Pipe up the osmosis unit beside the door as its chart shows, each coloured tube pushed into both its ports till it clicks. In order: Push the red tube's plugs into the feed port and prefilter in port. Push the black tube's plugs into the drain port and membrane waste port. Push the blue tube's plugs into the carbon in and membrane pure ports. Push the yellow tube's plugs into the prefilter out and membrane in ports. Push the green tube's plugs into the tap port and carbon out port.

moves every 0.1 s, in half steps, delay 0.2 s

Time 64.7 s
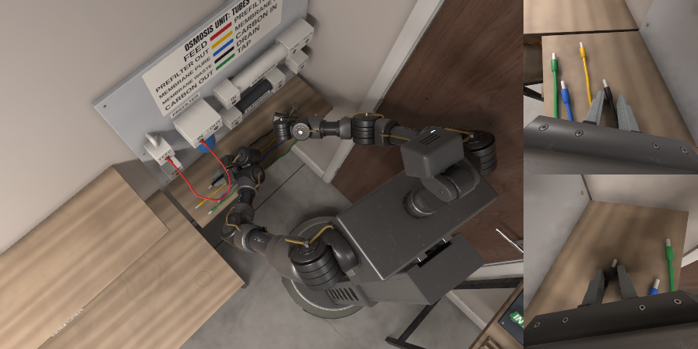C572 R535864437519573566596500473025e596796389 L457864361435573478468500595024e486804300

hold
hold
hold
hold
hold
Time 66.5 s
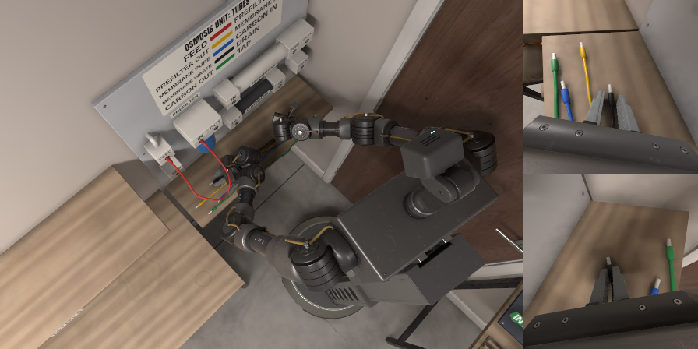C572 R535864437519573566596500473009e596796389 L457864361435573478468500595023e486804301

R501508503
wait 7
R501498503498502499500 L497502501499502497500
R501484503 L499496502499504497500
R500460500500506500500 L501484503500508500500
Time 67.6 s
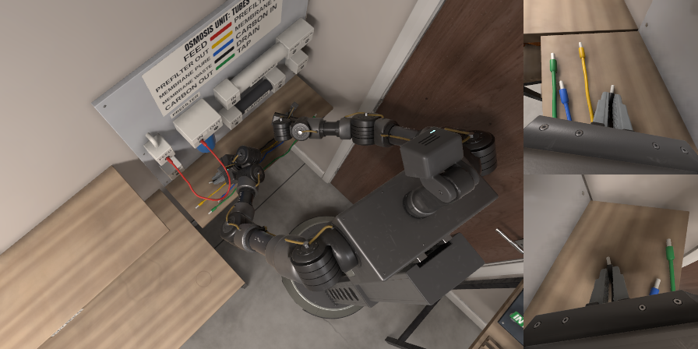C572 R535864437519573566596500473009e596796389 L457864362435572478468500595009e486804301

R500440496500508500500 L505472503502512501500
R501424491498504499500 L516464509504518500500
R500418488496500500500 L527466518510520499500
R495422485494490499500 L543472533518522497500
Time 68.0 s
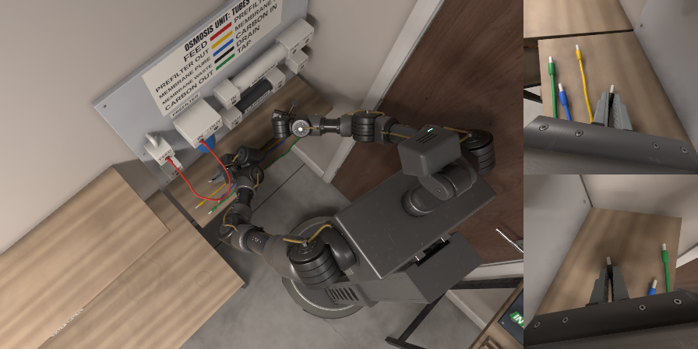C572 R535858437521573565595500469010e598795391 L457861363434573481473500596009e483804299

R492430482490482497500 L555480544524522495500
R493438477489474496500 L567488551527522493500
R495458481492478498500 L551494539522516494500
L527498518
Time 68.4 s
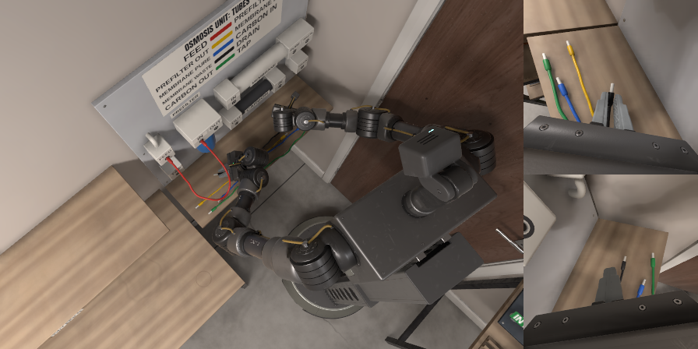C572 R534842434518576563597498475000e602796394 L465856368434575499487490599010e480802296

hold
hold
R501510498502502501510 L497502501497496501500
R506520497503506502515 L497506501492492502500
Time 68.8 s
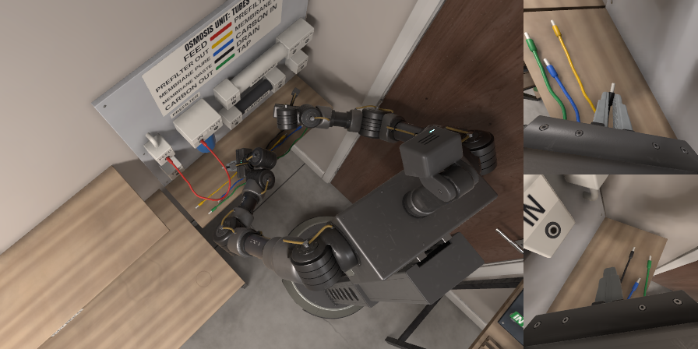C572 R534836431512578561599496485000e604797394 L471855373436576511494480598009e481803296

R515538495505512503500 L494510503486484504500
R518552497507518504507 L489516503482478503500
R530558504507524504500 L486522504480476502500
R539556513508526502500 L487528502480476502500
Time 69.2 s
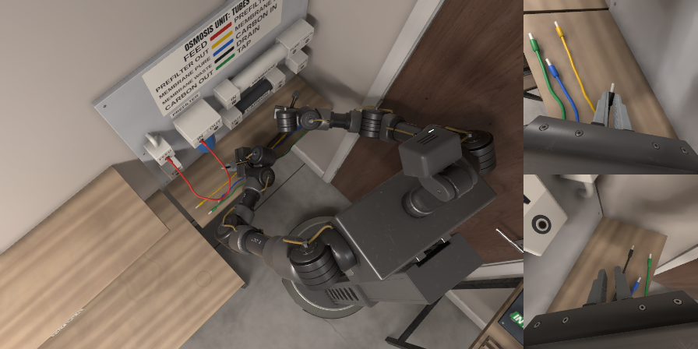C572 R535840431514577562598497481015e604797394 L470856373435576504489485598009e483803299

R544546519508524502500 L490528501485480503500
R541534522506520501500 L495524501489486503500
R533522519503516499500 L497518501
R523516516499512497500 L500514500497498501500
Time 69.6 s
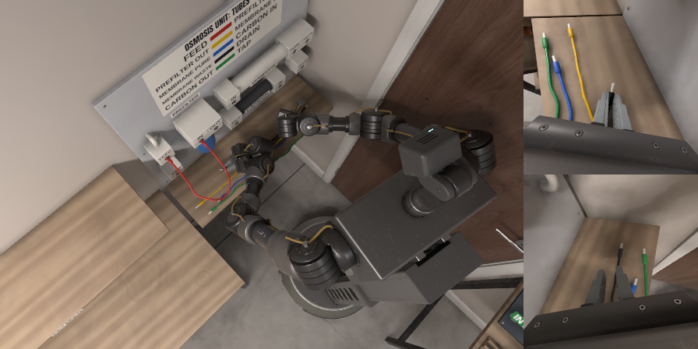C572 R541851433523574563594501465019e606798394 L468861374435574484473497596009e491804309

R512508512499508497500 L499510497
R505506508498504499500 L499510497500500500517
R501502505 L499512497
R501502503 L499514497
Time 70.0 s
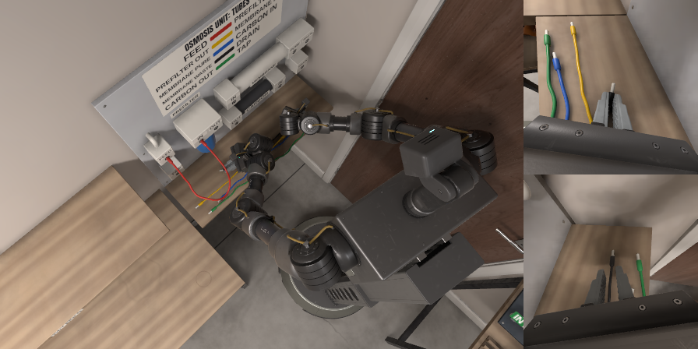C572 R547855436530573562590500456019e606799394 L468863374434573479470500595009e494804312

hold
hold
hold
hold
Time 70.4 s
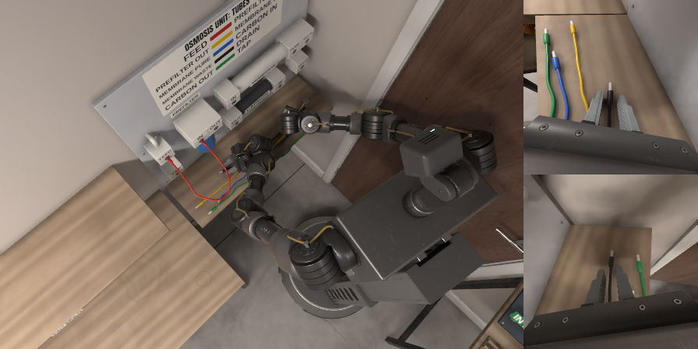C572 R547855437530573561590500456019e606799394 L468864374434572479470500595026e494804312

hold
hold
hold
R497500501
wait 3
R502508508500504500500 L497508498
R505516515 L495506497
R511526525501506498500
R512532530501506498500 L493506496501500498474
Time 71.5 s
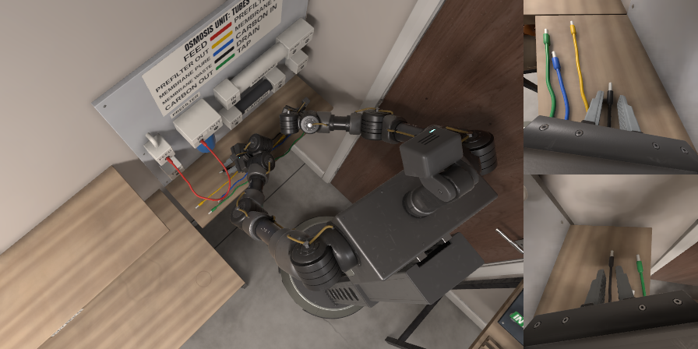C572 R547856437530573561589500455019e606799394 L468864374434572479470500595026e494804312

R512534528500506500500
R510532522
R508524514
R504516509
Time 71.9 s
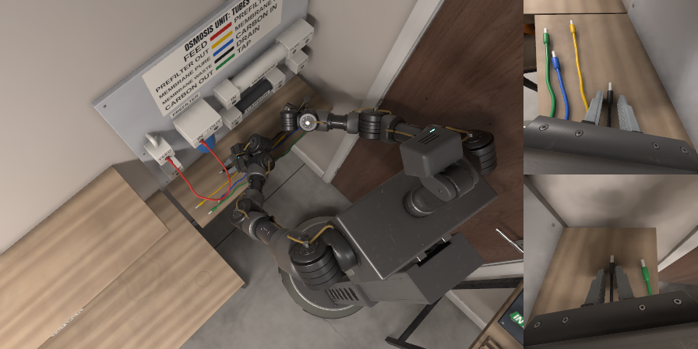C572 R550861443533573560587500451019e603798393 L468864374435573479470500595025e494804312

R500508504
R500508504500500500481
hold
hold
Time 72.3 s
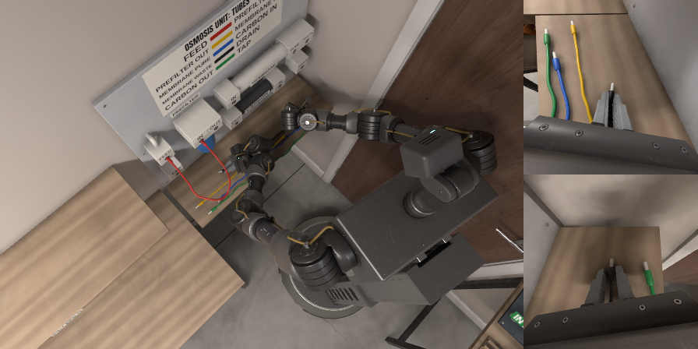C572 R551864444533573560587500451019e603797393 L467864374435573480470500595009e494804312

hold
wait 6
R499498502500502500500 L496502502498502499500
R499484502 L496496502498504499500
R497460501498506499500 L499484502500510500500
